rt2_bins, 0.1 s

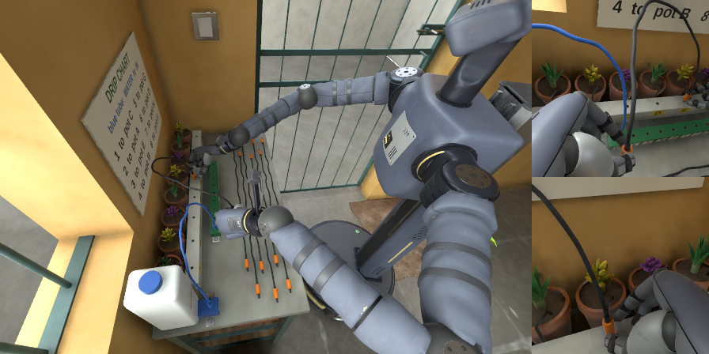R 752 27 77, 27 57 -78, 95 -30 11, 6, tips 15 32 124, 15 62 125, 7 44 74, -10 40 65, -22 39 59. L 556 227 184, 10 -70 -70, -92 -34 21, 1, tips 15 -35 124, 16 -58 126, 7 -45 62, -10 -43 56, -22 -42 51. Base. Camera 445 585 751, 5 -66 -75, -99 -14 6

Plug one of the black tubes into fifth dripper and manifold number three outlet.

0 129 130 132 132 136 128 233 128 128 128 128 128 128 128 128 128 128 128 128 128 128 128 128 128 128 128 128 128 255 128 128 128 128 128 128 128 128 128 128 128 128 128 128 128 128 128 128
